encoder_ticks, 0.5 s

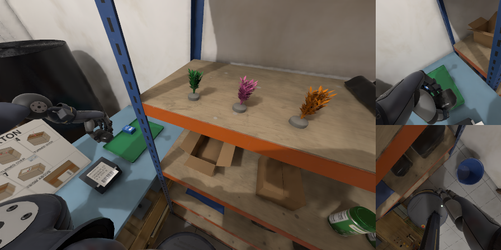R joints 55 124 -124 123 117 -31 51, 91 -381 811, 3 88 -47, 6 -47 -88, 30, tips 56 104 74, 27 144 97, 4 153 102, -18 145 97, -40 122 85. L joints 67 112 -72 117 108 -47 -3, 379 465 1010, -2 -17 -99, -99 13 0, 37, tips 14 -7 124, 21 -58 126, 4 -59 125, -13 -58 122, -28 -57 109. Torso joints 684. Base. Head 17 43. Camera 130 25 1401, 70 22 -68, 30 -96 0
2679,3455,637,3453,3376,1700,2634,30,56,104,74,27,144,97,4,153,102,-18,145,97,-40,122,85,2815,3326,1231,3383,3275,1513,2012,37,14,-7,124,21,-58,126,4,-59,125,-13,-58,122,-28,-57,109,684,0,0,2048,2244,2537

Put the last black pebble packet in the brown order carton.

2681,3449,632,3450,3375,1704,2634,29,56,104,75,27,144,97,4,153,102,-18,145,97,-40,122,85,2931,3498,1126,3416,3441,1403,1704,22,12,-34,120,20,-43,121,4,-54,123,-12,-53,120,-28,-56,109,687,0,0,2048,2243,2536
